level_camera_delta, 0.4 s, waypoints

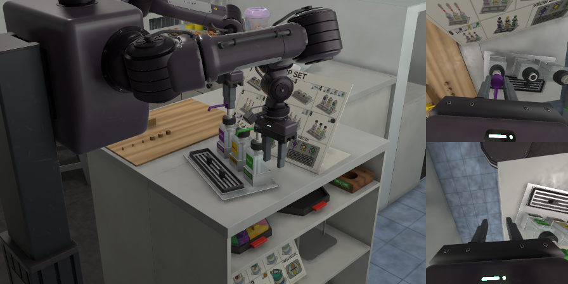R 154 623 1192, 0 100 0, -64 0 77, 40. L 44 592 1532, 0 100 0, 41 0 -91, 26. Base. Camera 783, -1 43 90, 100 1 0

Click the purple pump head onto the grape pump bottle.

R500500500499500499500 L500502500500500500520 B500500500
